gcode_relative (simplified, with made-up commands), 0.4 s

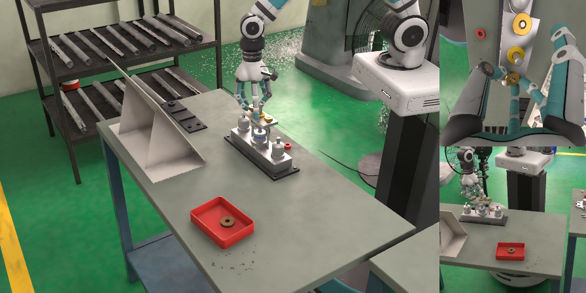R 544 -14 163, 2 12 -99, 89 -45 -4, 25, tips 0 -21 146, 93 -30 143, 13 16 147, -7 18 146, -95 -31 143. Base. Camera 905 1274 857, -16 -83 -54, -98 21 -3

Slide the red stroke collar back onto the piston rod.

G91 G1 X-0.2 Y-0.2 Z18.4 A0.0 B0.0 C0.0 S51.3
M100 (thumb) 0.0 -13.8 0.8
M100 (index) 15.1 -4.8 -10.5
M100 (middle) 7.0 11.3 0.5
M100 (ring) -12.0 9.6 0.7
M100 (little) -11.3 -4.0 -8.2
